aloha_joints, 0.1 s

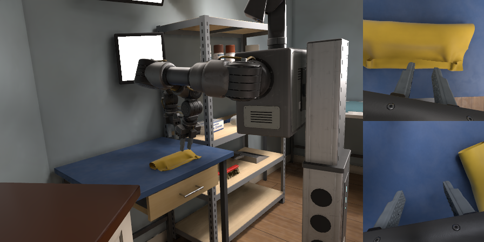R joints 96 2 -117 51 -72 21 73, 661 -129 868, -1 0 -100, -93 38 1, 66. L joints 97 2 -110 110 -68 -20 -5, 490 -4 859, 31 -12 -94, -36 -93 0, 30. Torso joints 698. Base. Camera -250 1004 1234, 59 -79 -19, -81 -59 -6
[1.692, 0.029, -1.916, 1.911, -1.185, -0.345, -0.079, 0.27, 1.676, 0.035, -2.046, 0.889, -1.258, 0.374, 1.273, 0.60, 0.698, 0.000, 0.000, 0.000]

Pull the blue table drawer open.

[1.698, 0.024, -1.914, 1.928, -1.194, -0.352, -0.057, 0.27, 1.684, 0.051, -2.028, 0.933, -1.260, 0.350, 1.295, 0.60, 0.698, -0.042, -0.002, 0.094]
